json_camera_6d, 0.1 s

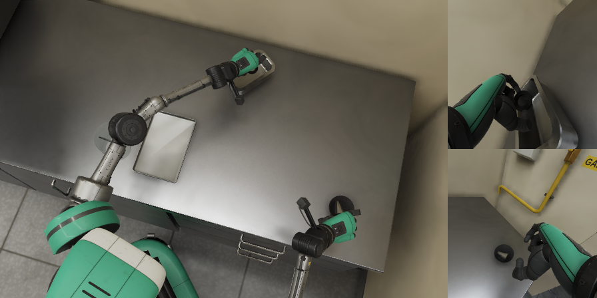R 332 196 1304, 13 -1 99, 95 -28 -13, 25, tips 16 19 107, 16 74 108, 6 44 74, -10 40 66, -21 39 60. L 97 -292 1585, 14 -10 99, -82 55 17, 27, tips 15 -18 108, 16 -76 110, 6 -45 62, -11 -43 56, -22 -42 51. Camera 1481, 0 -32 -95
{"right": {"position": [0.332, 0.196, 1.304], "rotation": [-0.280, -0.960, 0.022, 0.952, -0.281, -0.126], "gripper": 0.025, "thumb": [0.016, 0.019, 0.107], "index": [0.016, 0.074, 0.108], "middle": [0.006, 0.044, 0.074], "ring": [-0.010, 0.040, 0.066], "little": [-0.021, 0.039, 0.060]}, "left": {"position": [0.097, -0.292, 1.585], "rotation": [0.557, 0.831, 0.007, -0.819, 0.547, 0.169], "gripper": 0.027, "thumb": [0.015, -0.018, 0.108], "index": [0.016, -0.076, 0.110], "middle": [0.006, -0.045, 0.062], "ring": [-0.011, -0.043, 0.056], "little": [-0.022, -0.042, 0.051]}}

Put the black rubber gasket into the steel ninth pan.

{"right": {"position": [0.332, 0.195, 1.304], "rotation": [-0.281, -0.959, 0.022, 0.951, -0.282, -0.127], "gripper": 0.025, "thumb": [0.016, 0.018, 0.106], "index": [0.017, 0.075, 0.108], "middle": [0.006, 0.044, 0.074], "ring": [-0.010, 0.040, 0.066], "little": [-0.021, 0.039, 0.060]}, "left": {"position": [0.099, -0.286, 1.609], "rotation": [0.556, 0.831, 0.004, -0.821, 0.548, 0.162], "gripper": 0.026, "thumb": [0.015, -0.020, 0.108], "index": [0.016, -0.074, 0.109], "middle": [0.006, -0.045, 0.062], "ring": [-0.010, -0.042, 0.056], "little": [-0.021, -0.041, 0.051]}}
